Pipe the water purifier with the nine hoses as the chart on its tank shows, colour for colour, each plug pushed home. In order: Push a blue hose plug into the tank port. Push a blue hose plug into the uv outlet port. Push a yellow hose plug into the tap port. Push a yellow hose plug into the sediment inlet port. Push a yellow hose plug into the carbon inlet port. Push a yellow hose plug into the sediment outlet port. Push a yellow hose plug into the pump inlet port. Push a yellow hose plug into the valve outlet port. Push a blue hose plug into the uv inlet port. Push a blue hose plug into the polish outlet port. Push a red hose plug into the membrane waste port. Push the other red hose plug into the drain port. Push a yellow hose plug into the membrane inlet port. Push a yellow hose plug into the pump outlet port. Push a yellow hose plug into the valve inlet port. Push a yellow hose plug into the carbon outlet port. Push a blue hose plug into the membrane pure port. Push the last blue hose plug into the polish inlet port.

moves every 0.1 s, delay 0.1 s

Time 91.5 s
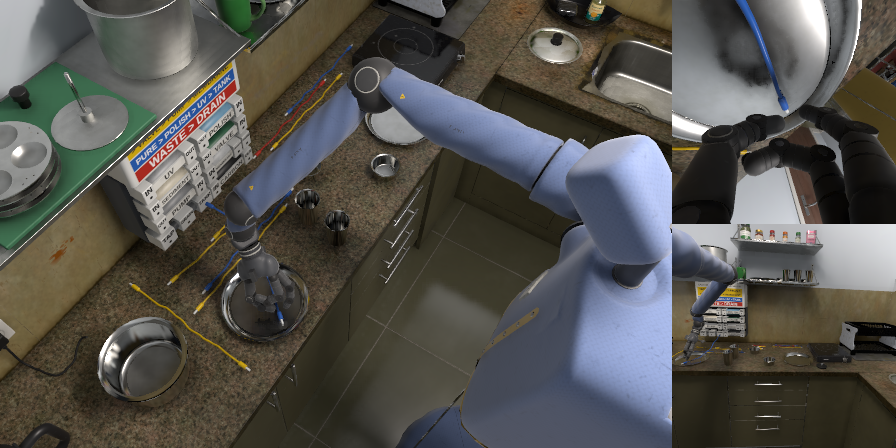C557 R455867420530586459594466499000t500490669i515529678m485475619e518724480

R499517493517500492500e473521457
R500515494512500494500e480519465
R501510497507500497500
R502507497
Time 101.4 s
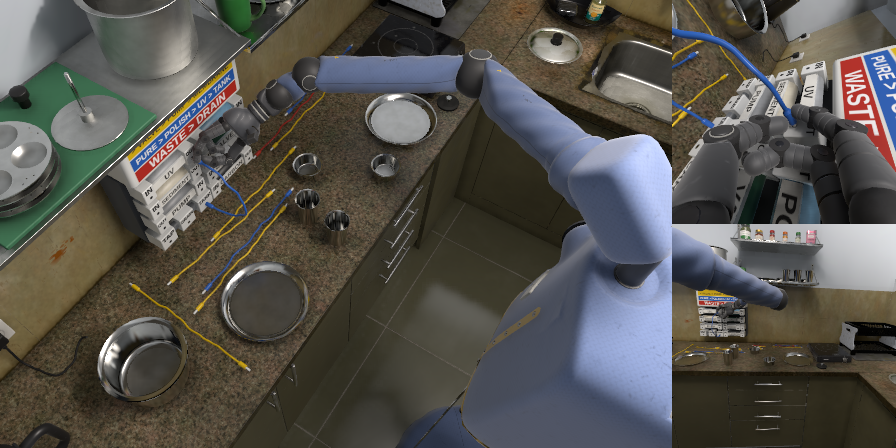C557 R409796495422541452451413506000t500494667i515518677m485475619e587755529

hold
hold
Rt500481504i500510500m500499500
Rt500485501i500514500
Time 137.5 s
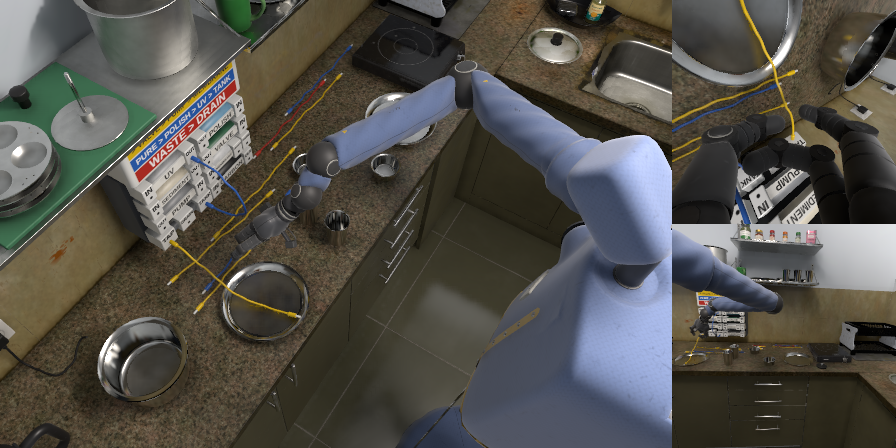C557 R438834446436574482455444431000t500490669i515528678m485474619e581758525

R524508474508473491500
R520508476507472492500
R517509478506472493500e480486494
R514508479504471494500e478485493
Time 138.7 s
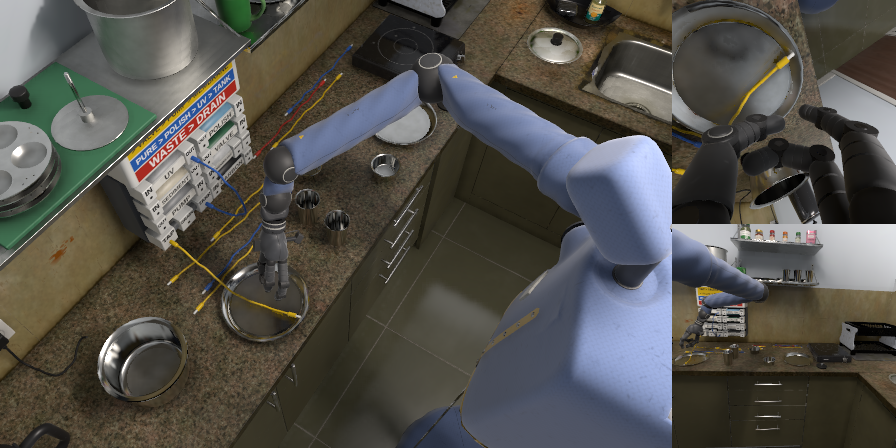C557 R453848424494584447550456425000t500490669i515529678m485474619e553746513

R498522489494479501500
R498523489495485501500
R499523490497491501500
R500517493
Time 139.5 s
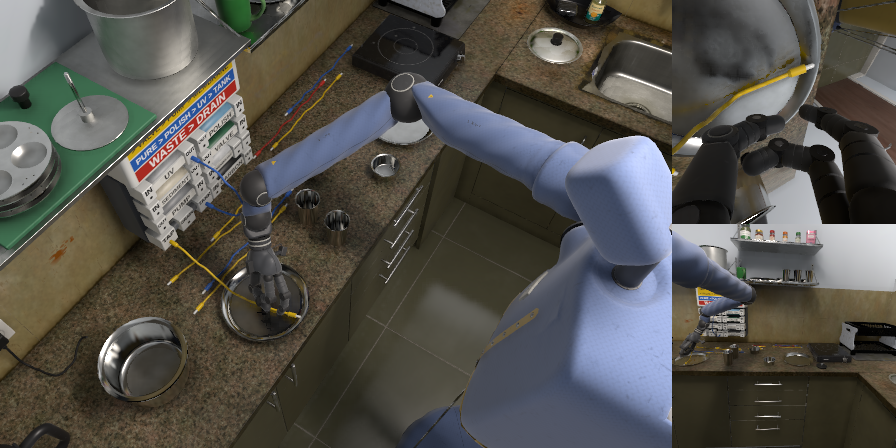C557 R452862418508579439570452447000t500490669i515529678m485474619e542751504

hold
R501495499501502499500
R503490499503505499500
R505484499506509498500
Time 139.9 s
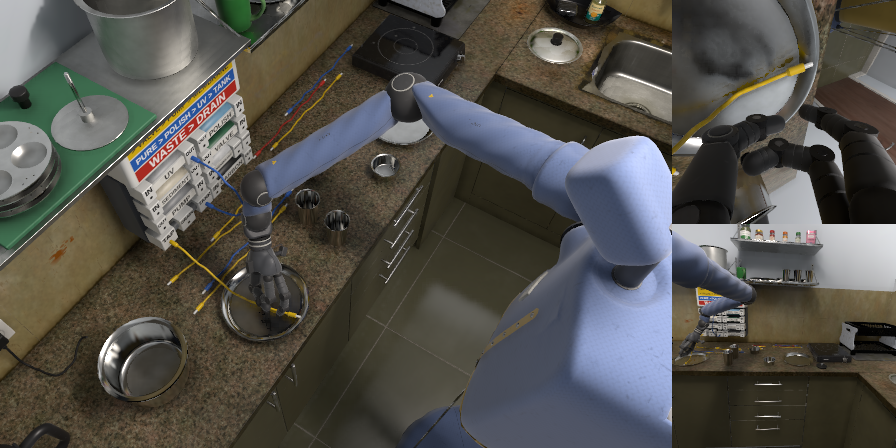C557 R452860418507580441568452444000t500490669i515529678m485474619e544751505

R507480499508513497500
R508476499510518496500
R510477499511521495500
R511481500511524496500e513489512
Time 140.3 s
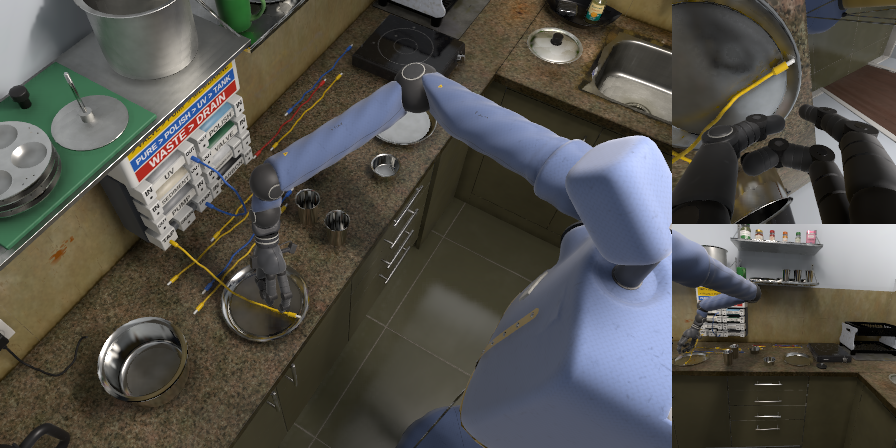C557 R455852418498587451549458423000t500490669i515529678m485474619e549747510

R511487500511525497500e512493510
R511491500510526498500e511498508
R511495498509526499500e509502506
R511500499508527501500e507504504
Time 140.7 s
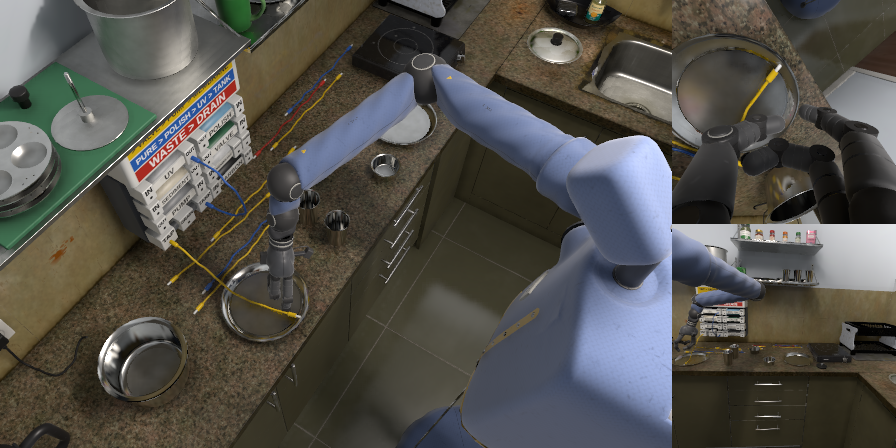C557 R459848419485593467515469406000t500490669i515529678m485474619e554745514

R512504499508527502500
R511508500507527503500
R511511499505526504500
R510515499504523504500
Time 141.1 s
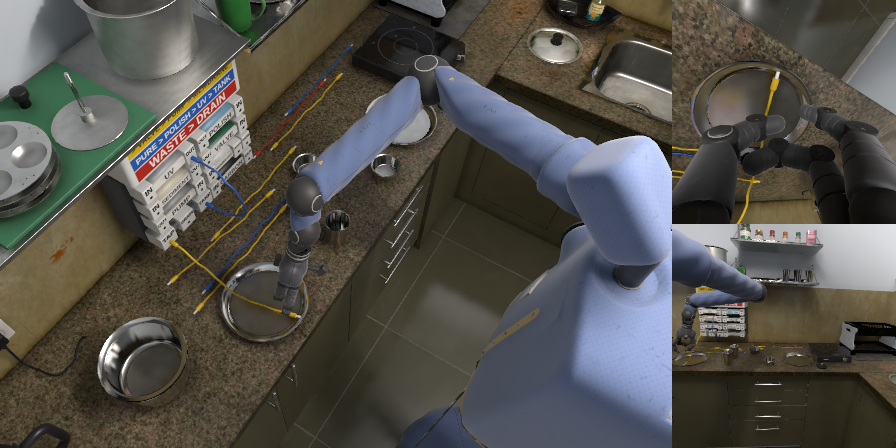C557 R464851420472595484478478405000t500490669i515529678m485474619e556749514

R509517499504521504500
R506516499503517504500
R505514499502513504500e501512497
R505510499501508503500e502507499
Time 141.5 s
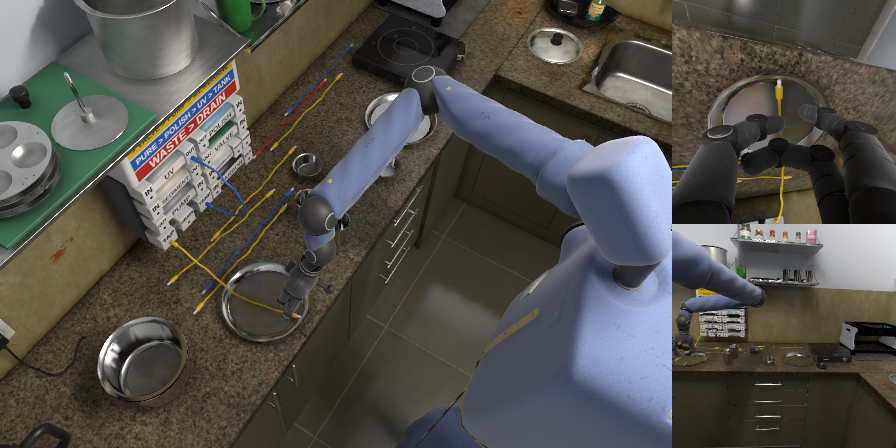C557 R466858421465593496456479413000t500490669i515529678m485474619e555755512

R503506499501505502500e502506500
R501503499501503501500
hold
hold
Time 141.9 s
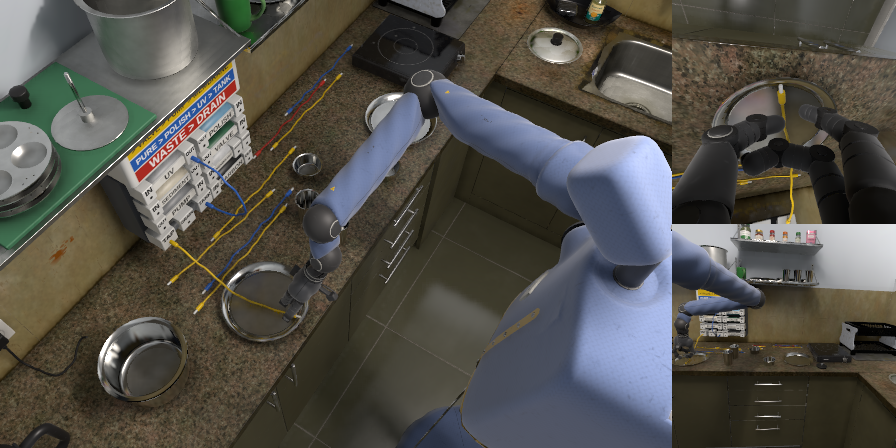C557 R467860421463593499451479415000t500490669i515529678m485474619e555756512

hold
R502502498499503499500
R502507498499508498500
R503514497499512496500
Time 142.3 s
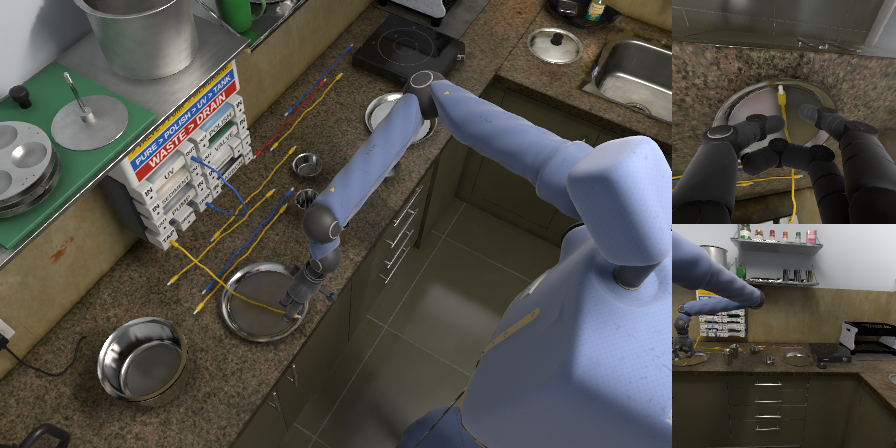C557 R467862421464593500447479418000t500490669i515529678m485474619e554758511

R503519496499514495500
R503519498499512496500
R502516500500508498500
R502511500500504499500
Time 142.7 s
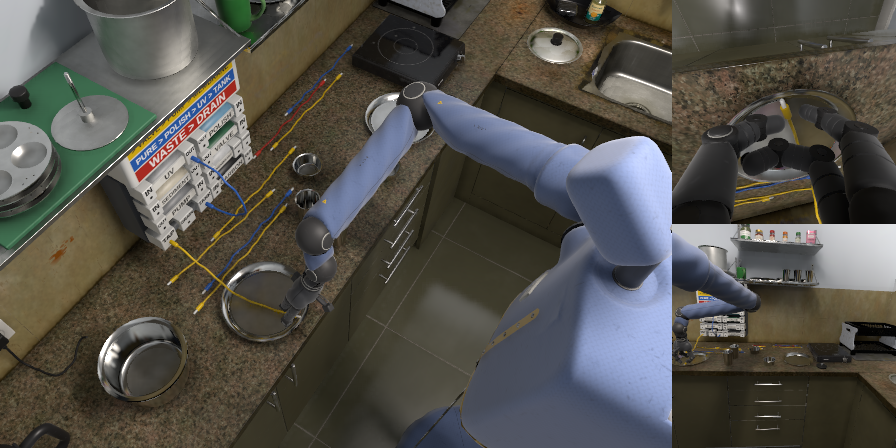C557 R468870421469595504433481428000t500490669i515529678m485474619e551763507

R502506500
hold
hold
R500499498t500502497
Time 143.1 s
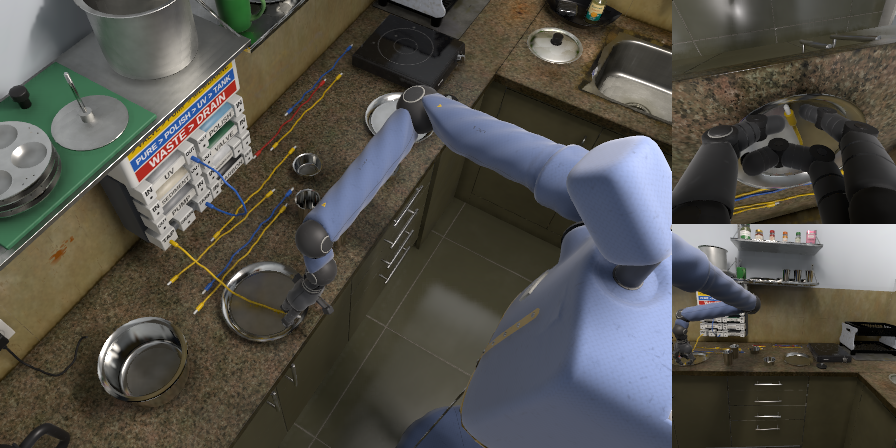C557 R469872421470595504432481429000t500490669i515529678m485474619e551764506

Rt500501499
Ri500488500
Rt500499501i500483498
Rt500499501i500483497
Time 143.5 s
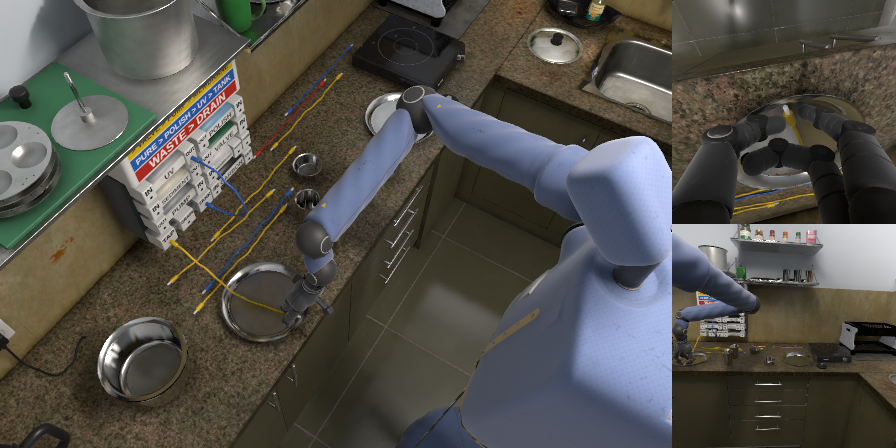C557 R469872421470595504432481429000t500491668i515519678m485474619e551764506

Ri500484496
Rt500502498i500481494
Rt500503496i500481492
Rt500503496
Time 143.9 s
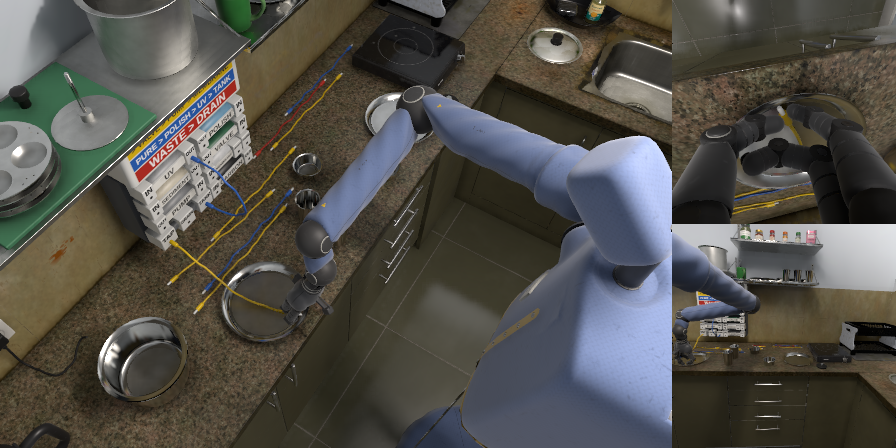C557 R469872421470595504432481429000t500488669i515511677m485474619e551764506

Rt500505495
Rt500509494
Rt500513492
hold
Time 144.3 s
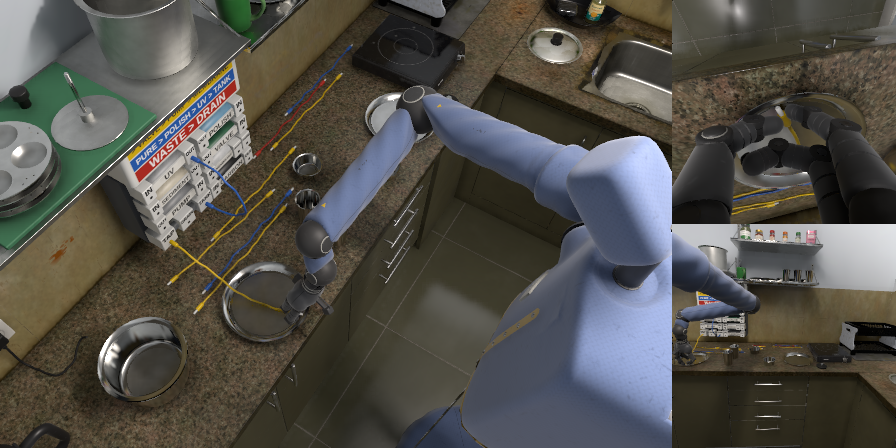C557 R469872421470595504432481429000t500488666i515510676m485474619e551764506

Rt500504503
Rt500507502
Rt500510500
Rt500514495
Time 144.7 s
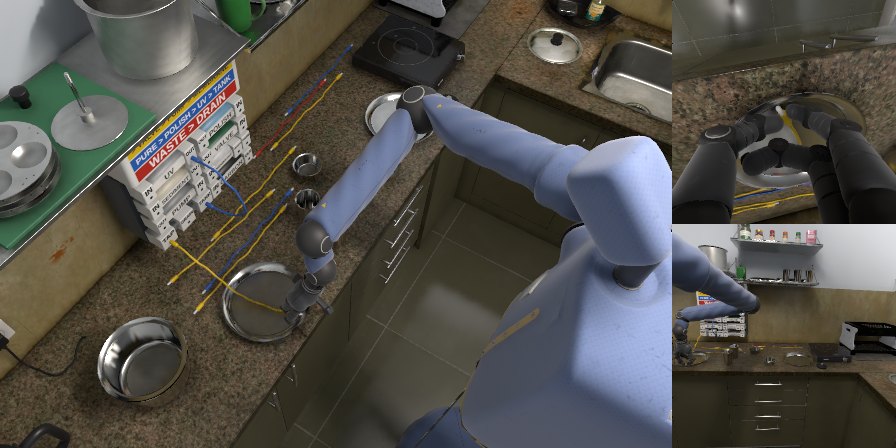C557 R469872421470595504432481429000t500489670i515511677m485474619e551764506

Rt500514492
Rt500510494
hold
hold
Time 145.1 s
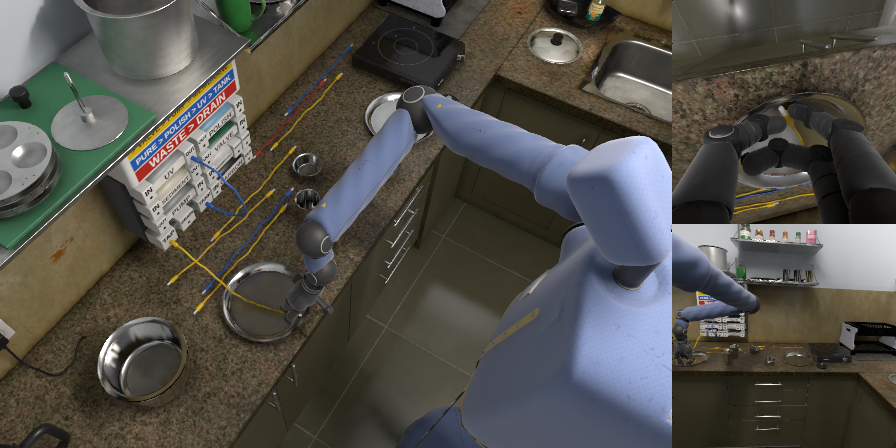C557 R469872421470595504432481429000t500492669i515514678m485474619e551764506

Rt500495500i500507500
Rt500492502i500511499
Rt500493500i500510498
Rt500498499i500513499
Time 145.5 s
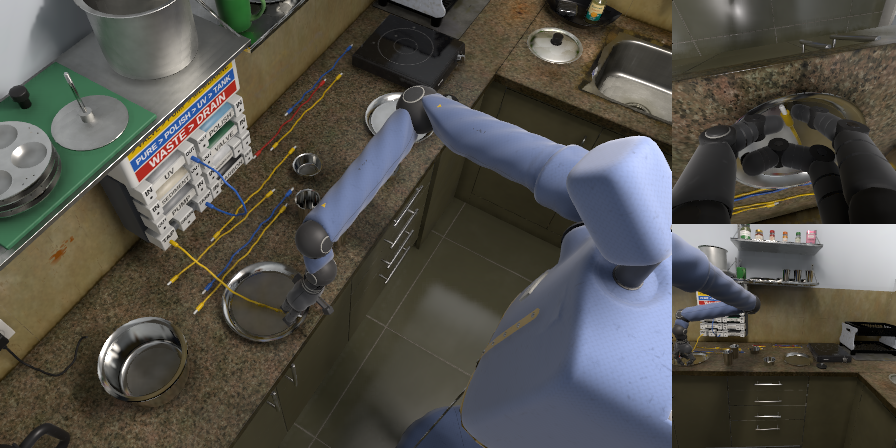C557 R469872421470595504432481429000t500486670i515522676m485474619e551764506

Rt500505497i500508501
Rt500508497i500504502
Rt500505500
Rt500501502i500499501
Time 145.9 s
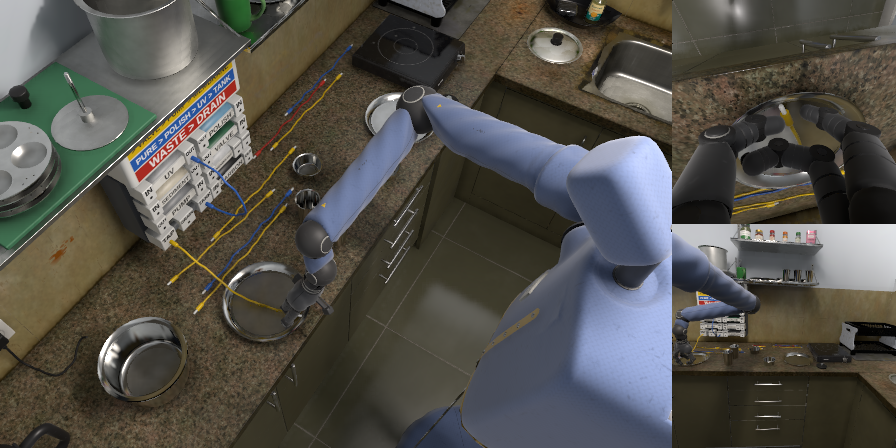C557 R469872421470595504432481429000t500492667i515529678m485474619e551764506

Rt500499502
Rt500499502
Rt500499501
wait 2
R500497499
R500494500e500494502
R500489499
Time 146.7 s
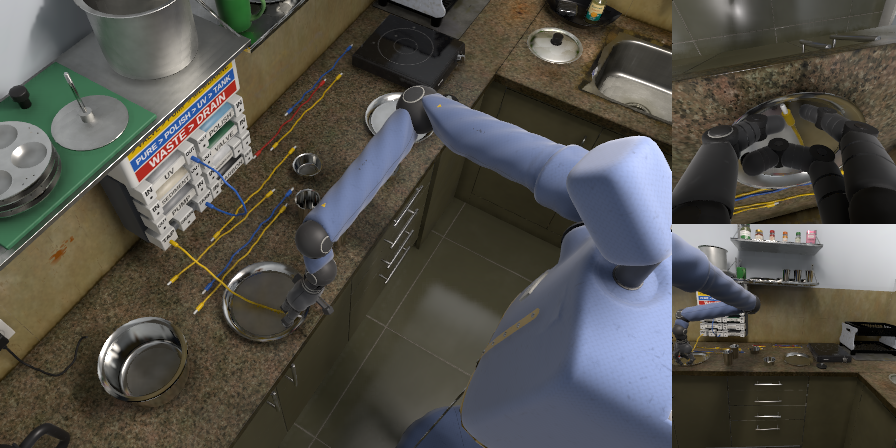C557 R469872421470595504432481429000t500490670i515529678m485474619e551763507

R500485497
R499485495
R498487495
R499490496
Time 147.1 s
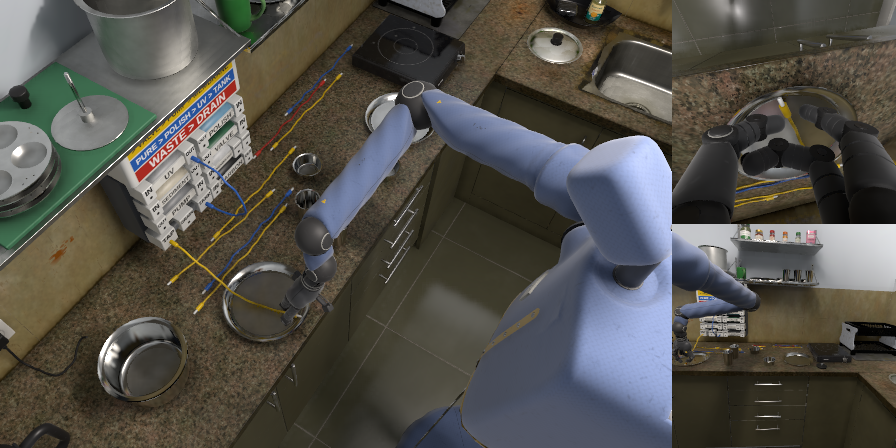C557 R468866420470595504432481429000t500490670i515529678m485474619e549760506

R500493497
R500496498
hold
hold
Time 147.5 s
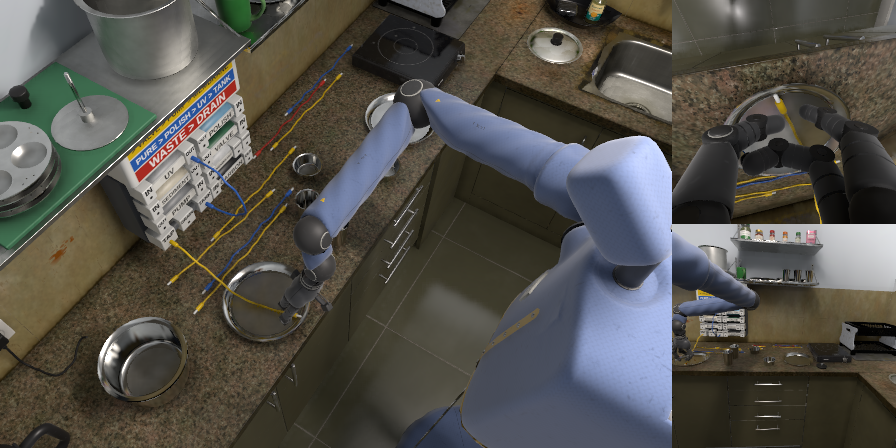C557 R468864420470595504432481429000t500490670i515529678m485474619e549759506

hold
R502500499501499500500
R504502500501498500500
R505502501
R504501501501499500500
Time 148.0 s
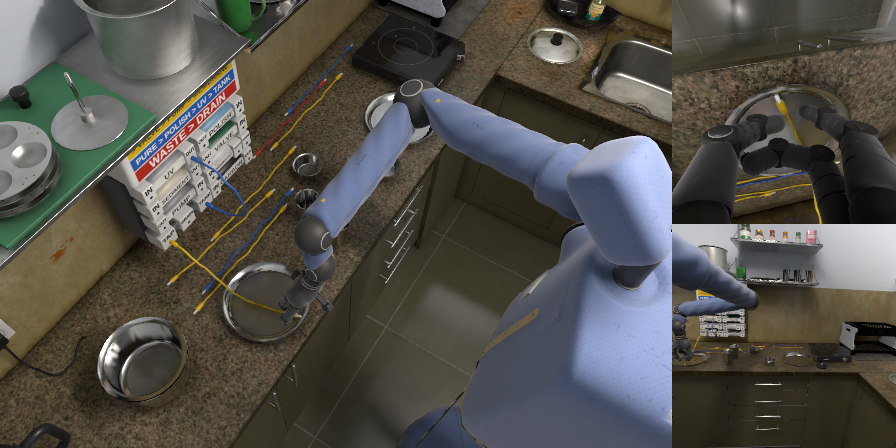C557 R469865420470595504433482428000t500490670i515529678m485474619e549759507

R502500500
R501499499500499500500
hold
hold
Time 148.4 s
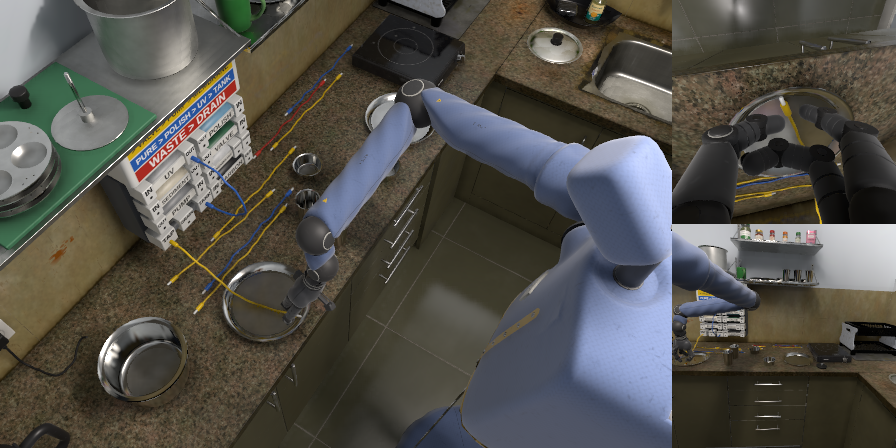C557 R470865421470595504434482427000t500490670i515529678m485474619e550759507

R500500498500500501500
R500500498501500502500
R501500499
R501500499500499501500
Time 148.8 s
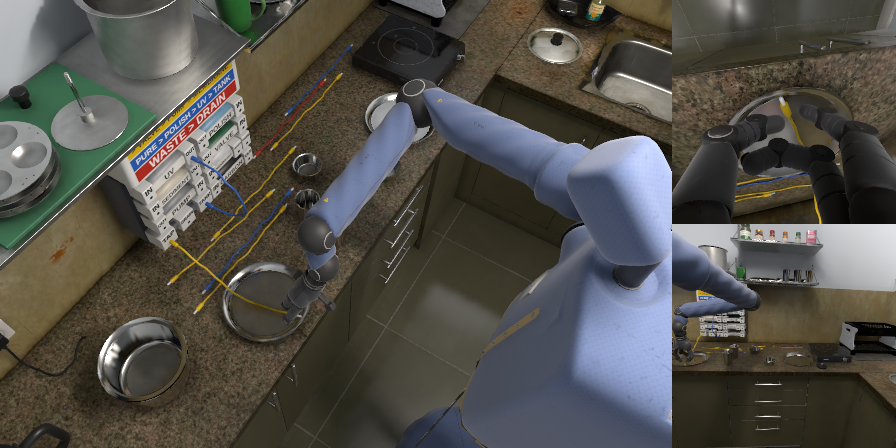C557 R470866420468595505435482427000t500490670i515529678m485474619e550760507

hold
hold
hold
R500500499497498499500
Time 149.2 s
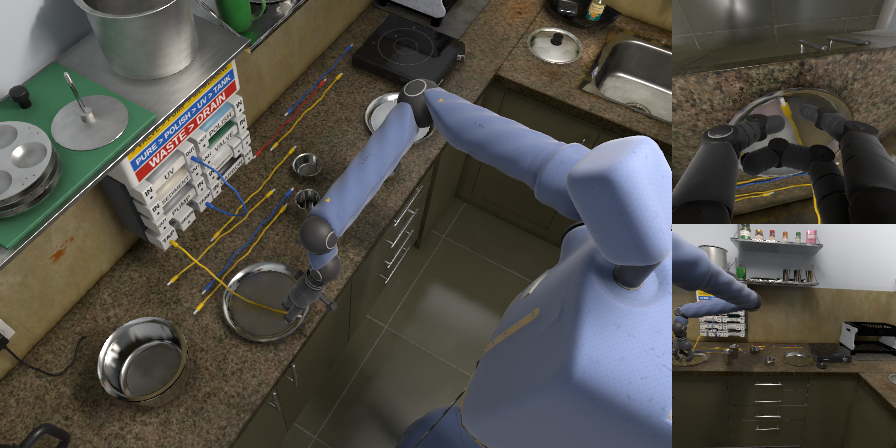C557 R470866421468595504435481426000t500490670i515529678m485474619e551760508

R499502500493495497500
R499507503488490495500
R498511504484487495500
R498513504485489496500e529511515
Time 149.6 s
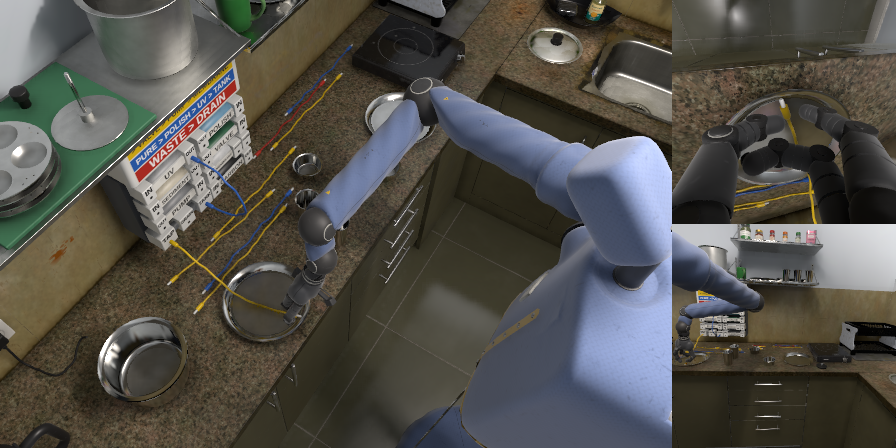C557 R469868421473596490442475423000t500490670i515529678m485474619e560763513

R497512502488492498500e520509509
R499510499493495499500
R500507499
R500503499
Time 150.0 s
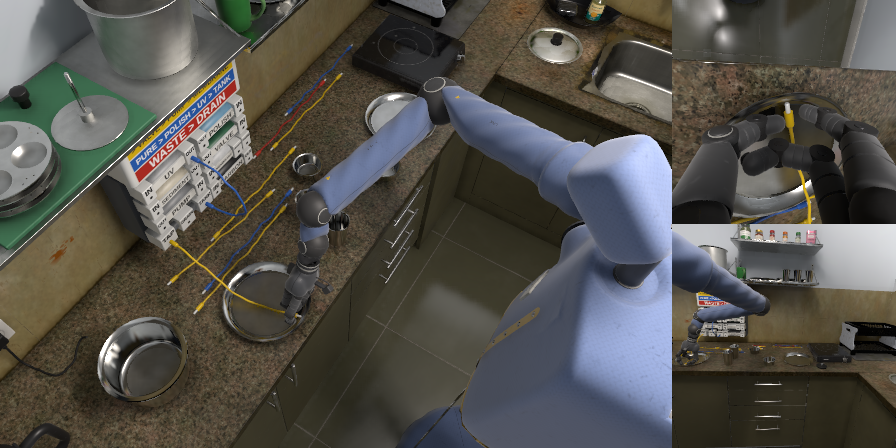C557 R468873422478594474449466421000t500490670i515529678m485474619e565766515

hold
R501500499500500500500
R501500499
hold
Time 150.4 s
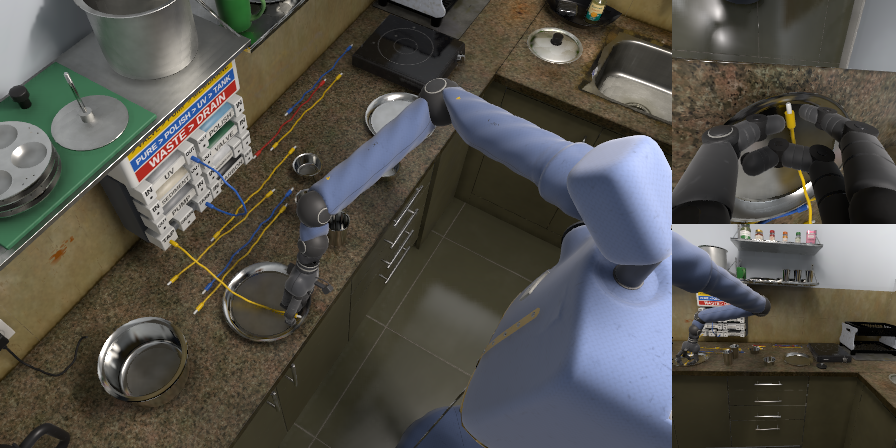C557 R468874422477594473449465421000t500490670i515529678m485474619e566766515

Rt500501499i500499500
R501498498t500501496
hold
R500498499t500501499i500499500
Rt500500502
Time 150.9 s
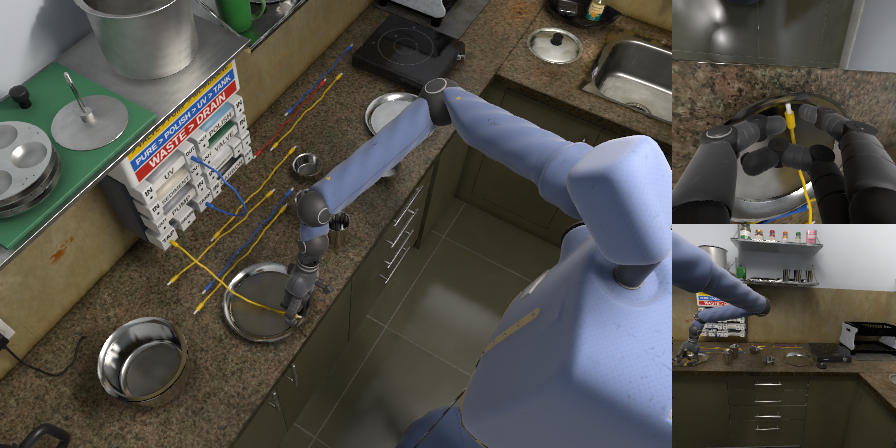C557 R469874422477594473449465421000t500491667i515528678m485474619e565766515

Rt500499503
Ri500499500
Ri500483497
hold
Ri500483497
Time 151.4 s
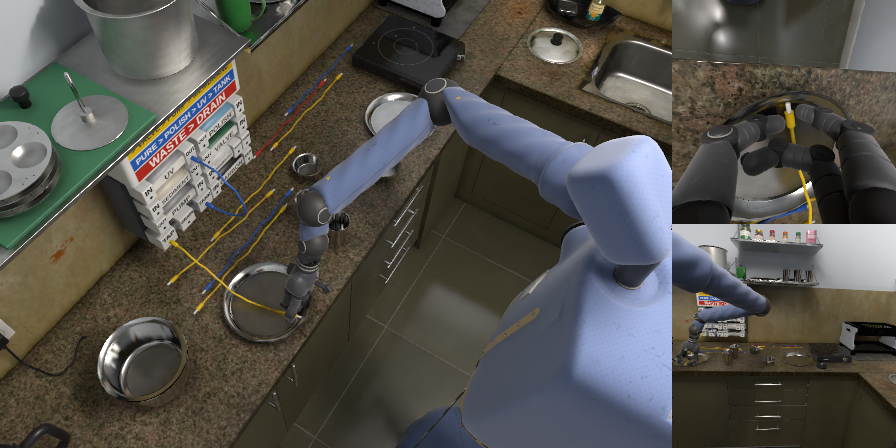C557 R468873422477594473449465421000t500490669i515517676m485474619e565766515

Rt500501499i500484496
Rt500503496i500483496
Rt500502496i500484495
Rt500503496
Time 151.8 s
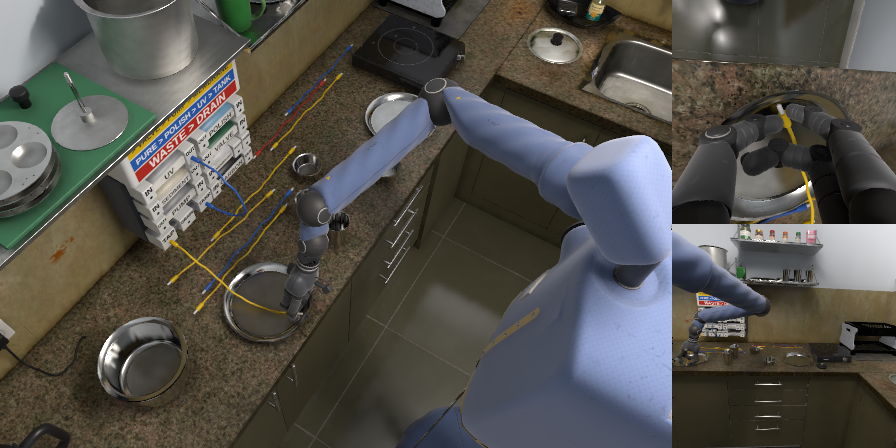C557 R468873422477594473449465421000t500487669i515510677m485474619e565766515

Rt500506495
Rt500511493
Rt500516492
hold
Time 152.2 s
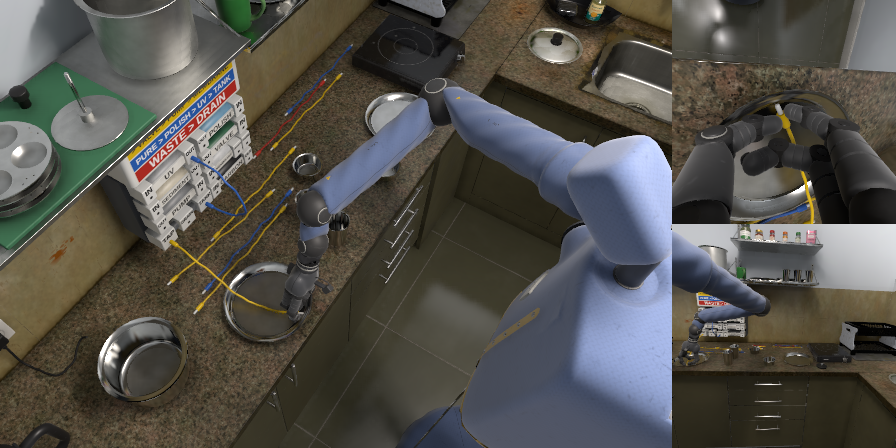C557 R468873422477594473449465421000t500487667i515510677m485474619e565766515

hold
Rt500505501
R500498499t500507499
R499493499t500510496
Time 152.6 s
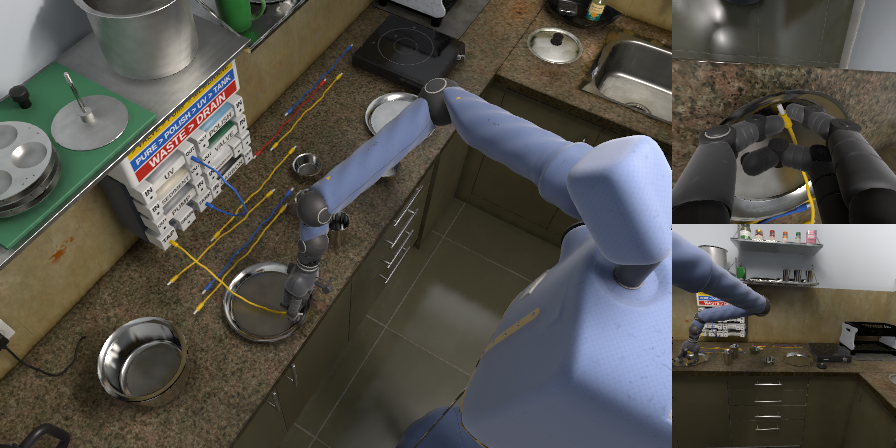C557 R468873422477594473449465421000t500489670i515511678m485474619e565766515

R497487501t500511493
R492477503500502501500t500510494
R488468505499504503500t500508494
R482459507498505505500e505481509
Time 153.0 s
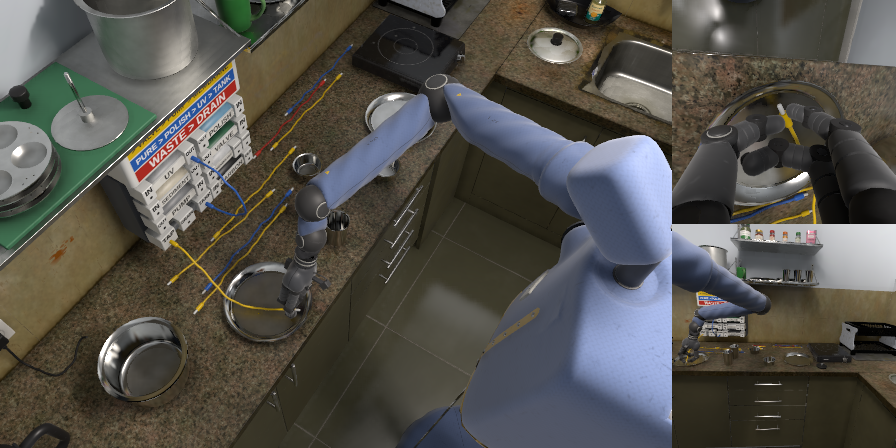C557 R465865424475593474448464423000t500490669i515512678m485474619e566762517

R478454509498507506500
R472451510497510508500
R471454510496511510500
R468454512495512511500
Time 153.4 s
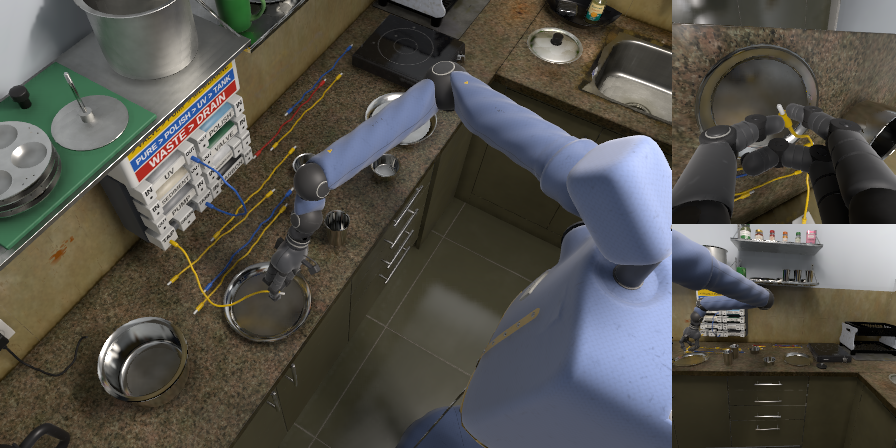C557 R454846428461588474443455432000t500489669i515511678m485474619e569755520

R468456513494512511500e515495509
R466458514493512512500e515497508
R464460514493513513500
R462464514491513514500
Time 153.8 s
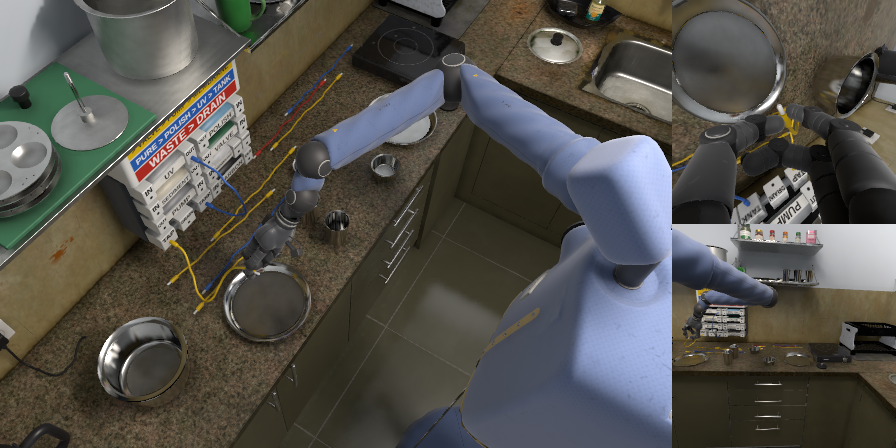C557 R439828435443578474440439447000t500489668i515511678m485474619e574754523

R460470515490513515500
R457475517489514516500e516524501
R455480517488513516500e512528497
R454485519488511516500e508530494
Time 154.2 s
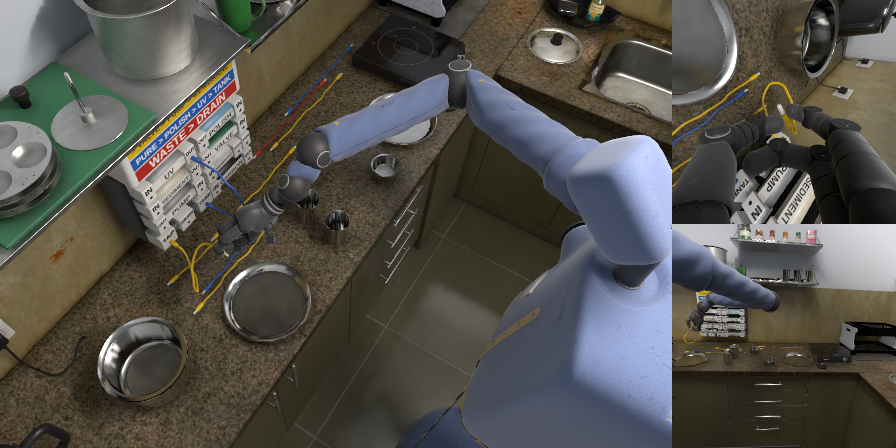C557 R421816442424561476446421469000t500489668i515511678m485474619e578761523

R454488520489509514500e502529491
R458492520491507511500e496523490
R463494518494505509500e492516490
R470497515496503506500e491510492
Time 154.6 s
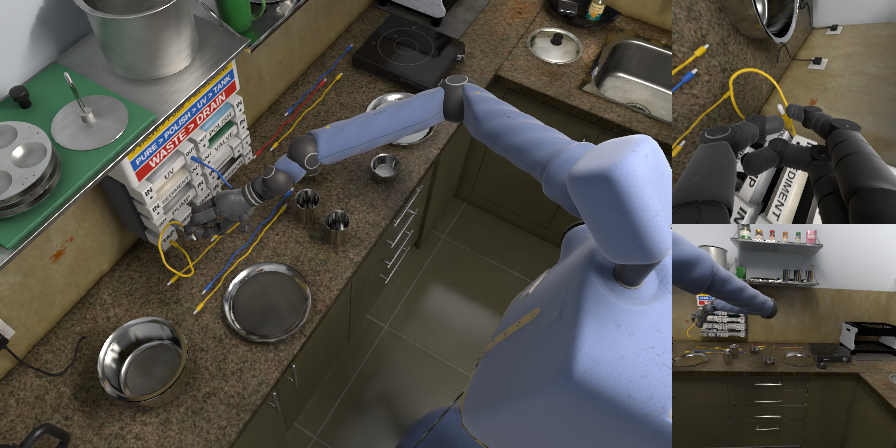C557 R403812452414546477457411485000t500489668i515511678m485474619e576769519

R477498511498502503500
R484499508
R490498504500501501500
R496499501
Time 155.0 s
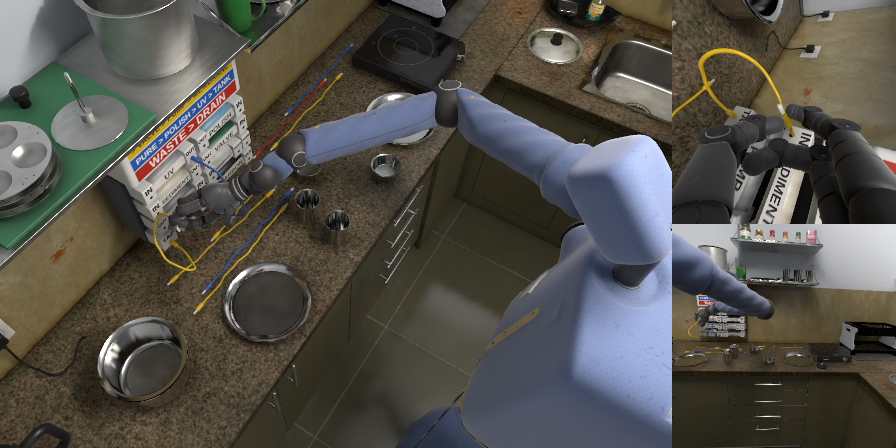C557 R395811456412543478459410488000t500489668i515511678m485474619e572770517

hold
hold
hold
R503500496
R509500493
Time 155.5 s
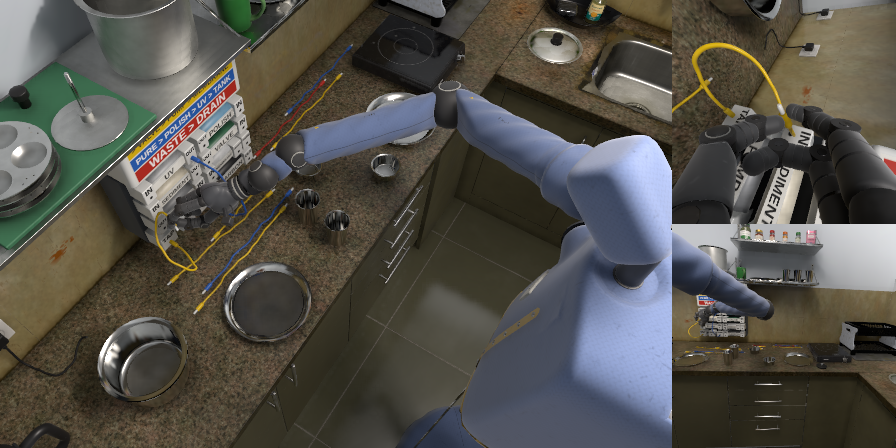C557 R395812456412542478459409488000t500489668i515511678m485474619e572771517

R517501488501499499500
R525503484502499498500e512500506
R533509480504499497500e514499507
R539515479506498496500e516499508
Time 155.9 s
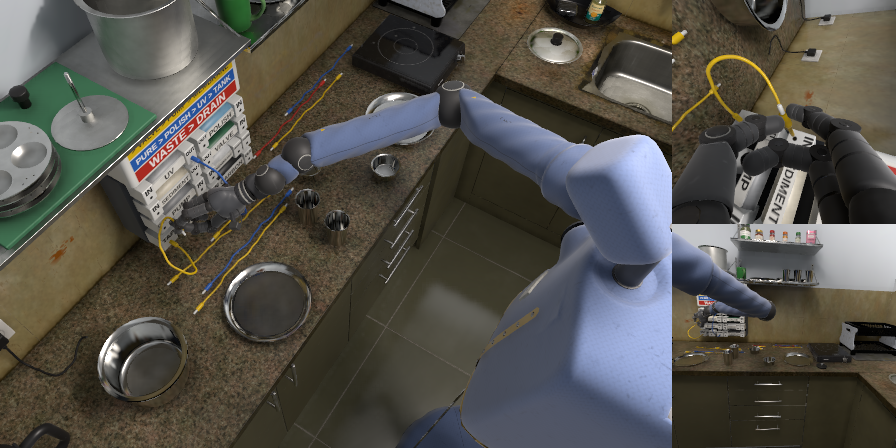C557 R403813451413545478458411486000t500489668i515511678m485474619e577771520

R542521478507497494500e514498507
R542524480508497492500e511497506
R541526480509497491500e507496504
R540529481510496490500e504496503
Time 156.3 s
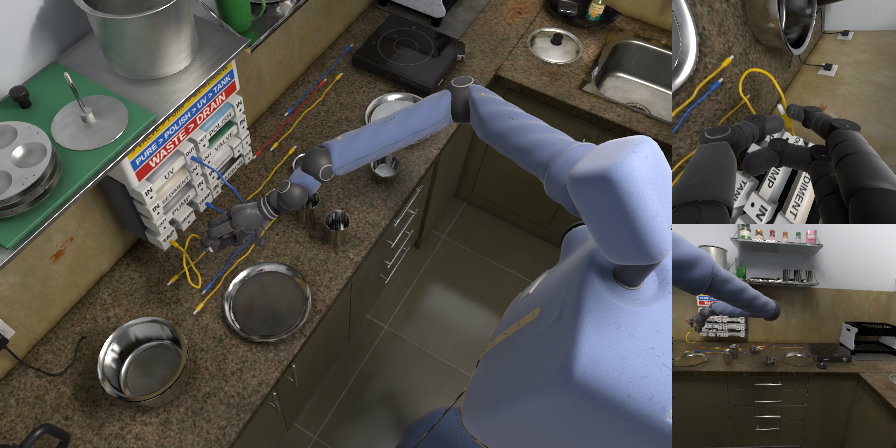C557 R421823443418554480451417475000t500489668i515511678m485474619e583770522

R539530482510495490500e501495502
R539532483510495489500e498496501
R538532484510495489500e494496499
R537533485511494489500e492497498
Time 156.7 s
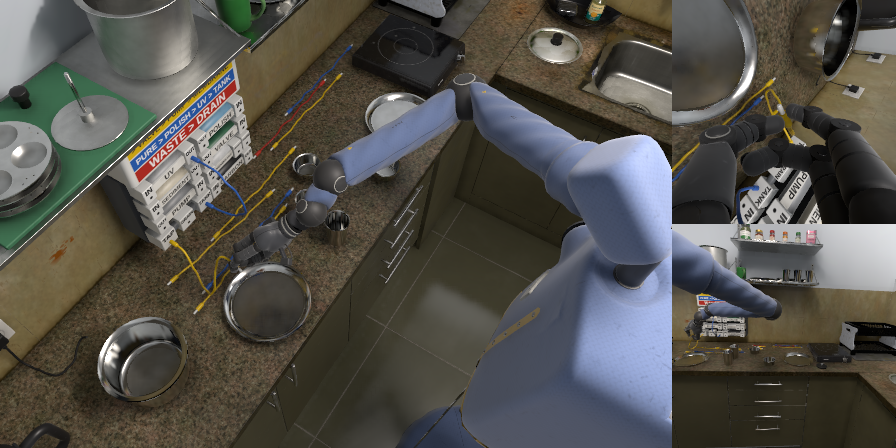C557 R437836436428567484442428461000t500489668i515511678m485474619e583769523

R537535485510494489500e490498496
R536536485509494489500
R533537486509494489500
R530537487508495490500
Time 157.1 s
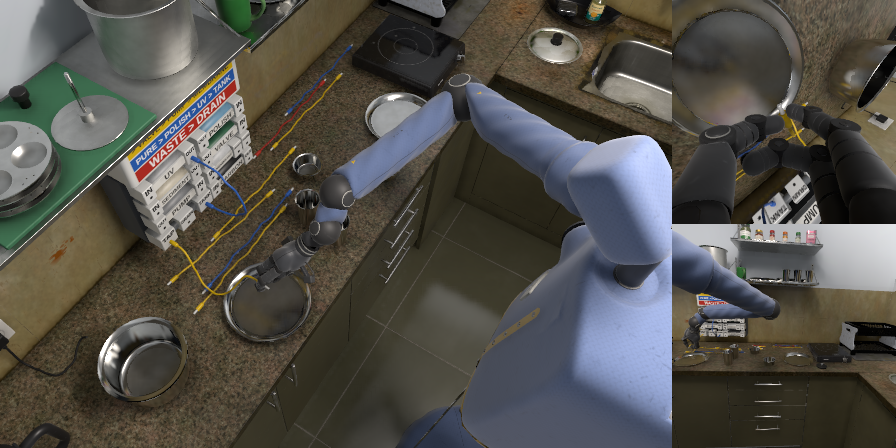C557 R453852430439579488437443447000t500489668i515511678m485474619e579770521

R525536489506496492500e489506492
R520533491505497493500e492508493
R513527494504497495500e495509494
R509522495e498510494
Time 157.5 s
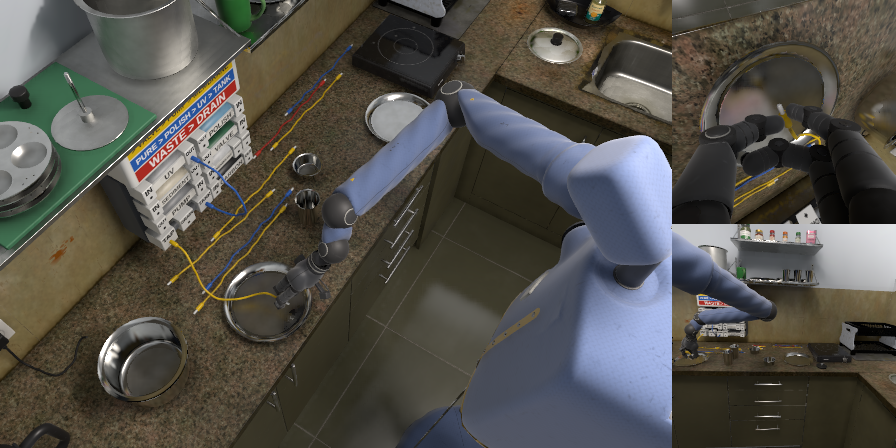C557 R462867427448585492435455439000t500489668i515511678m485474619e576773518

R504515497501499498500
R502509498
R501504499
hold
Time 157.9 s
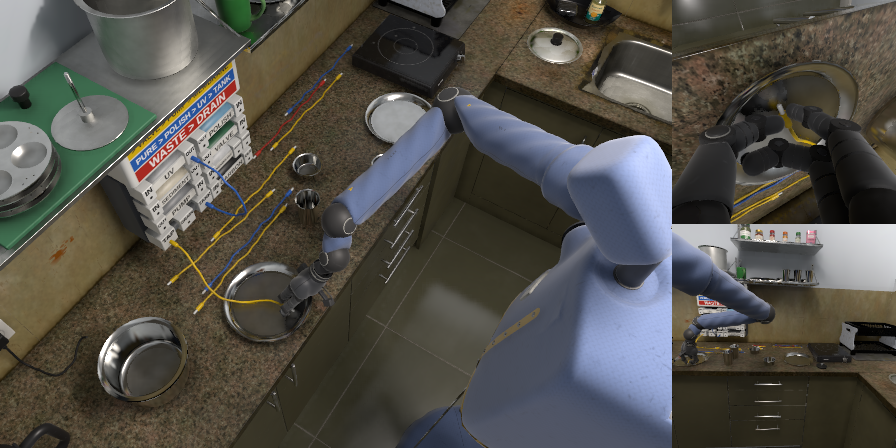C557 R464873426450587492435457438000t500489668i515511678m485474619e576776517

hold
Rt500489501i500509500
Rt500483502i500511499
Rt500485500i500510498
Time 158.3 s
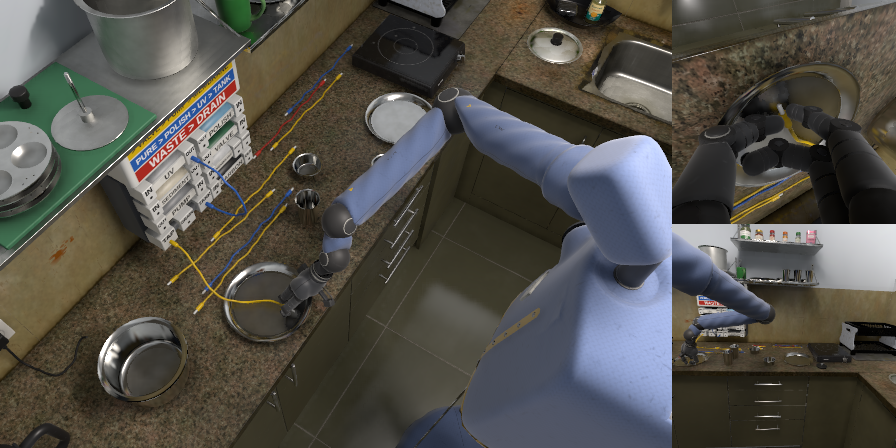C557 R464873426451587492435457438000t500485668i515514677m485474619e576775517

Rt500487498i500513500
Rt500487497i500517501
Rt500490497i500518502
Rt500498498i500512501
